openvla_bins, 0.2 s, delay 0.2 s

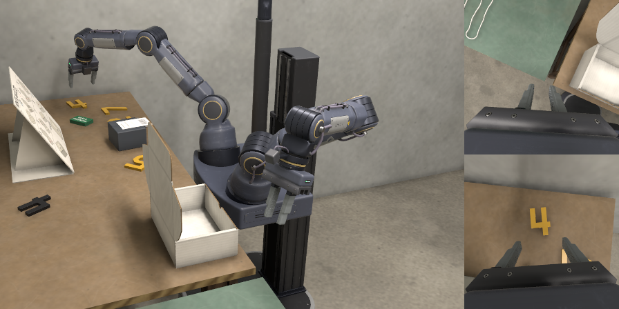R -629 -302 2262, -26 68 69, 82 -23 53, 84. L 100 141 1248, -27 94 20, -67 -33 67, 30. Base. Camera 844, 2 -90 -43

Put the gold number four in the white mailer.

116 147 152 128 128 128 195 128 128 128 128 128 128 71 128 128 128
